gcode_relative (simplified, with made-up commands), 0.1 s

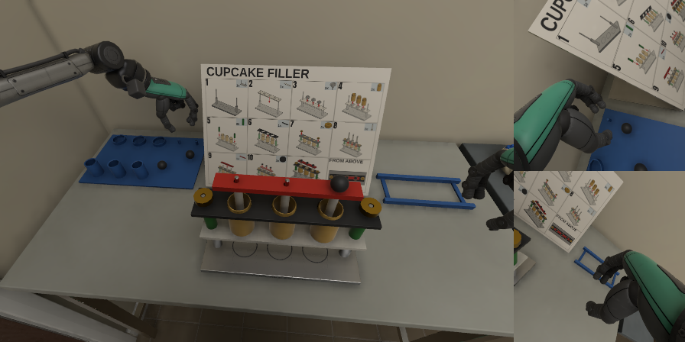R 386 -273 1007, -1 0 -100, 99 13 -1, 38, tips 15 20 124, 24 73 125, 7 73 125, -10 40 66, -21 39 60. L 599 313 925, 0 0 -100, -75 66 0, 37, tips 15 -21 124, 24 -73 125, 6 -73 125, -10 -40 66, -21 -39 60. Base. Head 11 43. Camera 123 16 1322, 65 14 -75, 19 -98 -2

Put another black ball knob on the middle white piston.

T1 G91 G1 X0.0 Y0.0 Z0.0 A0.0 B0.0 C0.0 S37.8
T2 G91 G1 X0.4 Y0.1 Z-20.9
